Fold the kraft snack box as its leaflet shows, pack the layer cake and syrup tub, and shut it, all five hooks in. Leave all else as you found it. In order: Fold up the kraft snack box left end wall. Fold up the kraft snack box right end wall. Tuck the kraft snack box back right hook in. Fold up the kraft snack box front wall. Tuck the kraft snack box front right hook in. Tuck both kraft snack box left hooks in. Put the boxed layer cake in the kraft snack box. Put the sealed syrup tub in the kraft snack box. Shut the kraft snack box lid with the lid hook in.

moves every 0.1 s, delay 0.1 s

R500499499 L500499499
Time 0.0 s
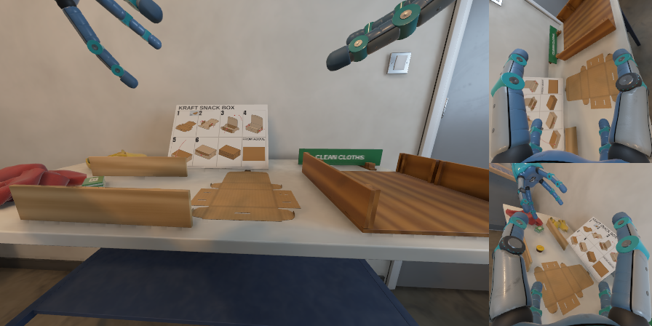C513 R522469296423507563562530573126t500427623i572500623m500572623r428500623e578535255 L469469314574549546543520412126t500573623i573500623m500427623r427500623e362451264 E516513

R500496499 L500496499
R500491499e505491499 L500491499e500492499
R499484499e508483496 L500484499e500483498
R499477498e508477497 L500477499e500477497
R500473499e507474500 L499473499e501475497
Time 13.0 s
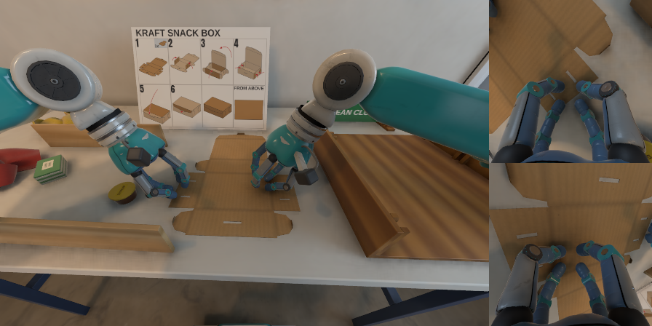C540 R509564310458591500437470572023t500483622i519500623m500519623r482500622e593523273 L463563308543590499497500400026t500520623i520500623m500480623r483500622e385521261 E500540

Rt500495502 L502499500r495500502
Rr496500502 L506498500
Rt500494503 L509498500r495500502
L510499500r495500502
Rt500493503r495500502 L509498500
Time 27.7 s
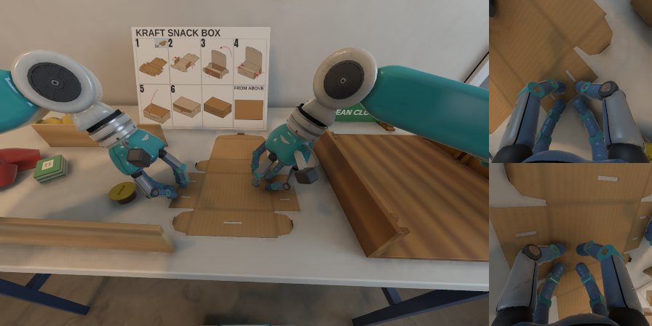C540 R509563310458591501437470572025t500481623i519500623m500519623r480500623e593523274 L463563308543590499497500400025t500519623i519500623m500481623r483500621e386521261 E500540

L511500500r495500502
L510500500
Rr496500501 L508501499r496500502
Lr498500502
Lr500500502
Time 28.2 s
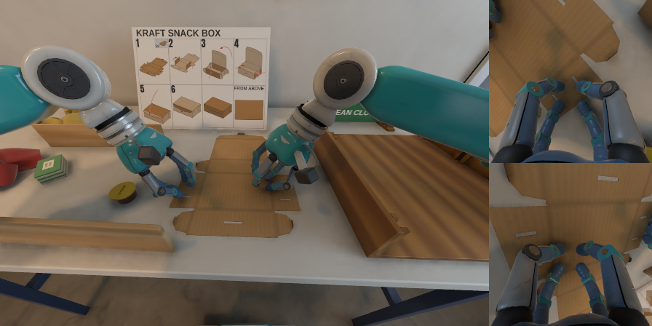C540 R509563310458591501437470572025t500481623i519500623m500519623r480500623e593523274 L466562308542591500498501400026t500520623i520500623m500480623r477500623e388522263 E500540

Lr501500502
L504502500
L505500500r502500502
L505498499
L505498499r504500501
Lr506500500
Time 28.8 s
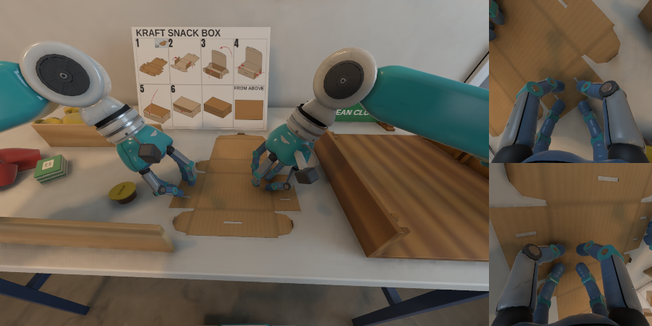C540 R509563310458591501437470572025t500481623i519500623m500519623r480500623e593523274 L466561308542591499498500400026t500520623i520500623m500480623r475500625e389521263 E500540

Lr507500499
Lr509500498
Lr510500497
Rr497500502 L503497500
L503494500r511500496
L503494500r512500495
Lr513500495
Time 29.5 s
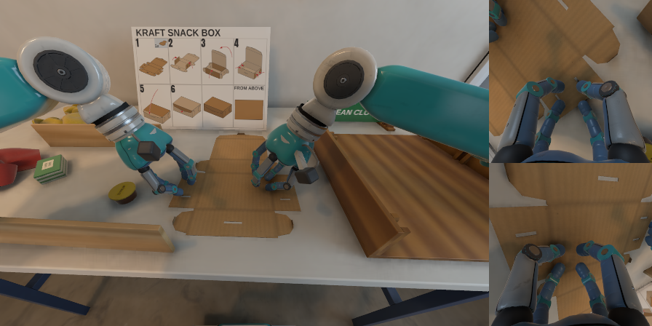C540 R509563310458591501437470572025t500481623i519500623m500519623r480500623e593523274 L466560308542591499498500400026t500520623i520500623m500480623r475500626e388521263 E500540

Lr514500494
Lr514500494
L504498499r514500494
L505496499r514500494
L506494500r515500494
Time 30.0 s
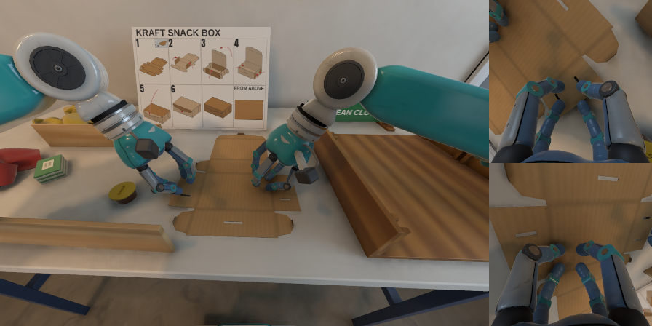C540 R509563310458591501437470572025t500481623i519500623m500519623r480500623e593523274 L466560308542591499498500400026t500520623i520500623m500480623r477500624e388521263 E500540

L506493500r515500494
L507493500r515500494
L507494500r515500494
L508495500r515500494
L507497500
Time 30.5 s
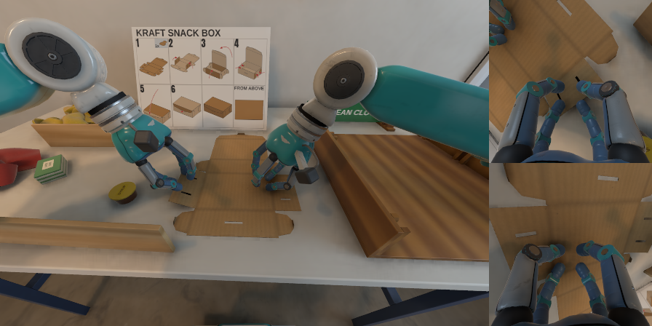C540 R509563310458591501437470572025t500481623i519500623m500519623r480500623e593523274 L467556308541591499498500400026t500520623i520500623m500480623r481500622e389520265 E500540

hold
Lr506500499
Lr501500502
Lr498500503
Rt500491503 L503502500r496500504
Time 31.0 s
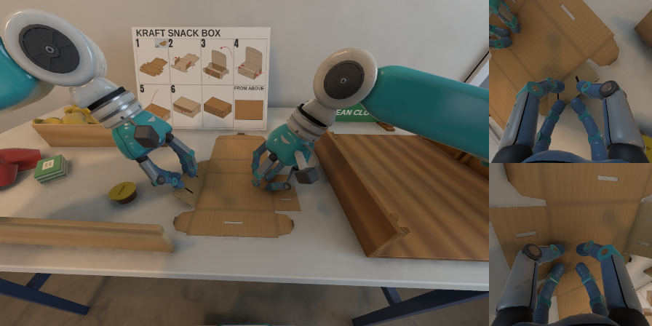C540 R509563310458591501437470572025t500481623i519500623m500519623r480500623e593523274 L468555308542591499498500400026t500520623i520500623m500480623r491500617e389520265 E500540

L500498500r494500506
L495493500m500500501r492500507
L490495500r492500505
L487502501r494500501
Rr496500501 L490511500
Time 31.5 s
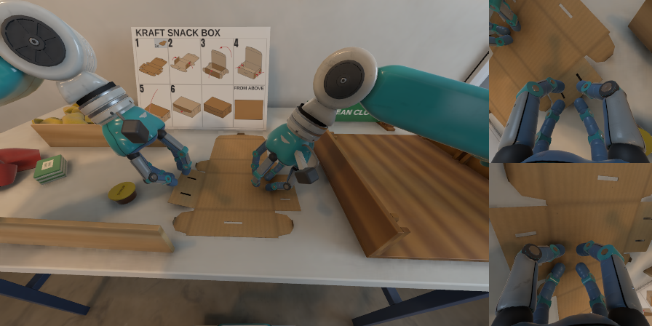C540 R509563310458591501437470572025t500481623i519500623m500519623r480500623e593523274 L464554308543590499497500400026t500520623i520500623m500480624r482500624e386519264 E500540

L495518500m500500499r498500499
L500518500
L504514500
Rr496500502 L507507500
L510501500
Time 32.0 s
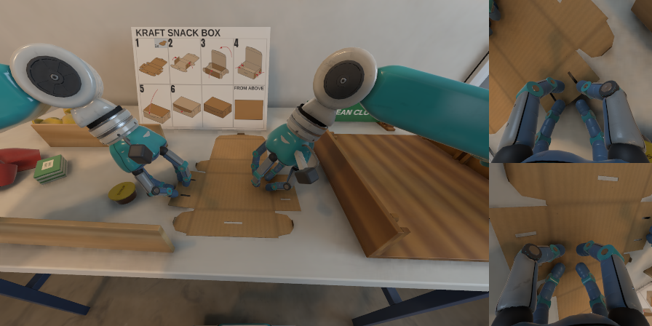C540 R509563310458591501437470572025t500481622i519500623m500519623r480500623e593523274 L465562308543590499497500400026t500520623i520500623m500480623r480500623e387522261 E500540

L509495500
L506491499
L505488499r503500499
L505485500t500503500i503500500m500497500r499500499
L510485500500500498500t500504500i504500500m500496500r497500500
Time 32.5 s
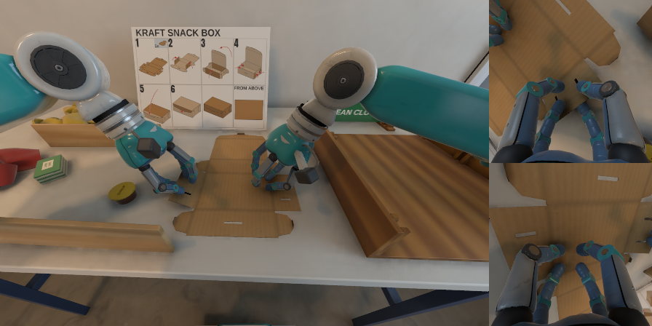C540 R509563310458591501437470572025t500481622i519500623m500519623r480500623e593523274 L468558308543590499497500400027t500520623i520500623m500480623r480500623e389521264 E500540

L515486500500500497500t500503500i503500500m500497500r498500500
L519489499500500496500t500506500i506500500m500494500r494500500
Rt500491504 L521492499499500496500t500502500i503500500m500497500r497500500
L522496499499500496500t500507500i507500500m500493500r491500500
L519499500500500496500i506500500r492500500
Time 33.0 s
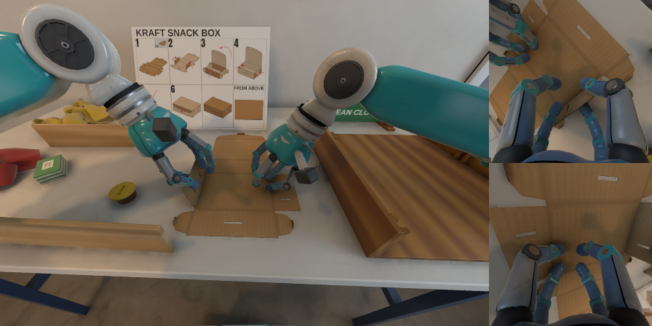C540 R509563310458591501437470572025t500481623i519500623m500519623r480500623e593523274 L479553307549587498497500400039t500526623i526500623m500474623r473500623e395522267 E500540

L512500500500500497500r492500500
hold
L501499500
Lr501500500
Lr503500500
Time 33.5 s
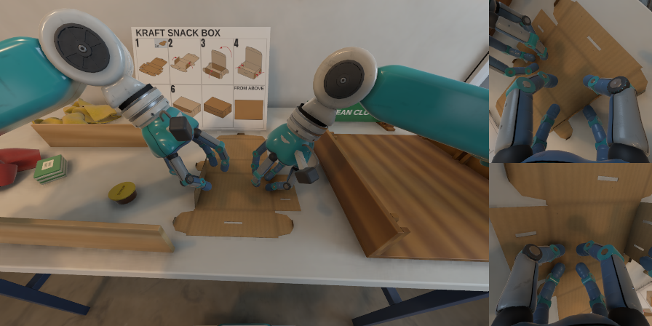C540 R509563310458591500437470572025t500481623i519500623m500519623r480500623e593523274 L482553307551586498497500400048t500531623i531500623m500470623r465500623e397523268 E500540

L504500499500500499500r504500500
Rt500491503 L509502499500500497500r504500500
L513505499
L515507499r503500500
L514509499
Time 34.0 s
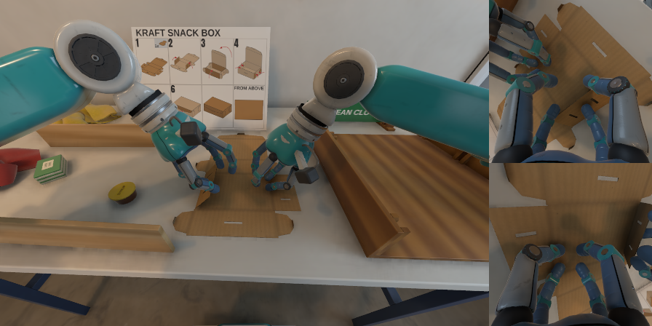C540 R509563310458591501437470572025t500481623i519500623m500519623r480500623e593523274 L487555307553585498497500400048t500531623i531500623m500470623r469500623e400525268 E500540

L510510500
L506507500r499500500
Lt500498500i498500500m500502500r501500500
L501489500501500501500t500496499i494500499m500505499r506500499
L501476500501501504500t500489497i485500496m500514496r515500495
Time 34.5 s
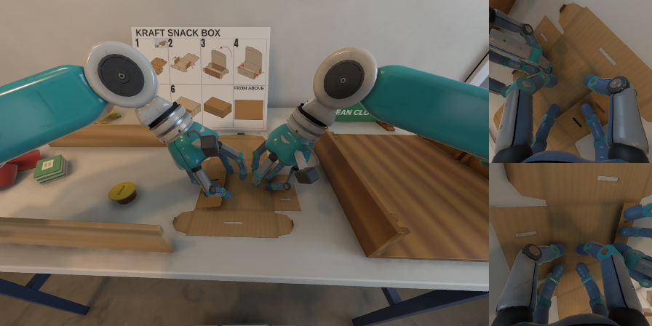C540 R509563310458591501437470572025t500481623i519500623m500519623r480500623e593523274 L490557307553585499497500400045t500529623i529500623m500471623r471500623e403526268 E500540

L500470499506510509500t500484494i477500491m500523491r524500490
R500505498 L498470498511522514500t500500501i501500501m500499501r499500501
R502494498 L491481499510527517500t500503501i503500502m500497502r497500502
R506480498499501500500 L484494502507525519500t500506504i510500505m500490505r489500506
R513479496495512499500t500496501r499500500 L480500503505523519500i504500502
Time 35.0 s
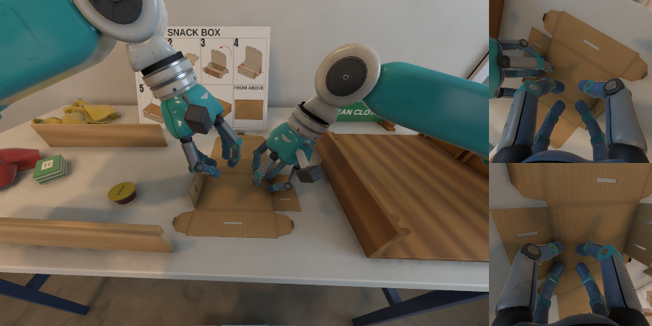C540 R510560310458591500438471573033t500474626i519500623m500519623r477500625e594522274 L486546307528596497461509408032t500524622i522500622m500478622r480500622e406512281 E500540

R520489492489526498500t500505499r503500499 L479501502504523518500t500500501
R525496490486534498500t500507498 L479502502504523519500
R525498490485536497500t500506498r503500499 L480502503504522518500t500497500i499500501m500501501r503500500e505477514
R522506491486532497500 L487509502503515512500t500497499i497500499m500503499r504500498e503486508
R517515493488526498500 L495518500t500491497i488500496m500512496r513500495e502501500
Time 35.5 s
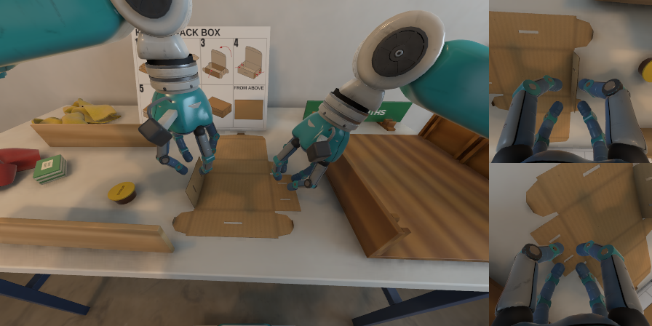C540 R522558305463593501487494599027t500480624i519500623m500519623r480500624e600525267 L475549308496600500428497431032t500522623i523500623m500477623r479500623e408502288 E500540

R510516495493516499500 L499526498500501501500t500495500i495500500m500505500r505500500
R504513498 L500531499
R501507499 L501528499t500499502i499500502m500501502r499500503
R500503499 L501522499t500496498i494500497m500507497r506500497
Rr497500501 L500512499t500499500i499500500m500501500r501500500
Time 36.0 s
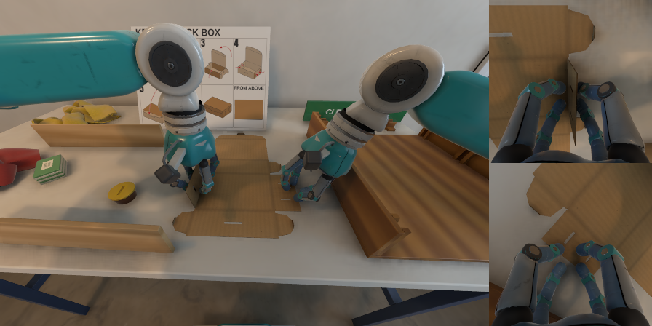C540 R525564304464593500502500600026t500480623i519500623m500519623r483500622e601528263 L475564308495600499427496431019t500516623i516500623m500484623r484500623e409508286 E500540

Lt500496500i496500500m500504500r504500500
Rr495500502 L499501500i500500502m500500502
Lt500496501i499500502m500501502r503500501
Rr494500503 Lt500496500i498500501m500502501r504500500
Rr493500503 Lt500495500i497500501m500503501r505500500
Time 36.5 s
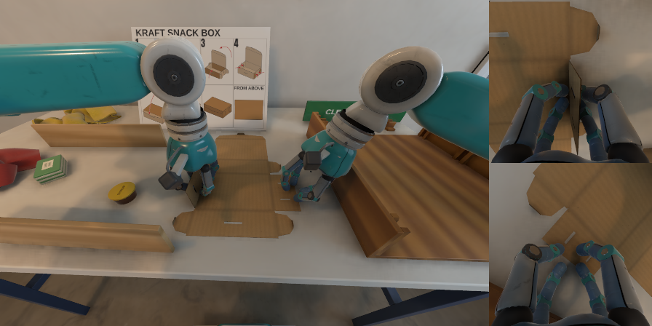C540 R525564305464593500502500600026t500480623i519500623m500519623r483500622e601528263 L475564308495600500427497431010t500511623i512500622m500488622r489500623e409508285 E500540

Lt500495500i497500501m500503501r505500500
Rr492500503 Lt500495500i496500501m500504501r505500500
Li496500501m500504501r506500500
Rr491500504 L498503499t500498499i498500500m500502500r503500499
Lt500490493i487500492m500512492r515500490
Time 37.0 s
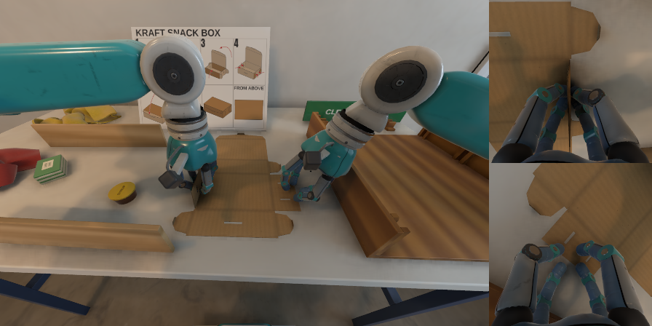C540 R525564305464593500502500600026t500480623i519500623m500519623r483500622e601528263 L475563308496600500427497431004t500508624i509500624m500491624r492500625e409508286 E500540

Rr490500504 Lt500482487i477500482m500523482r525500480
Lt500477483i471500476m500529476r531500474
Rr489500504 Lt500479485i474500479m500526479r529500476
hold
hold
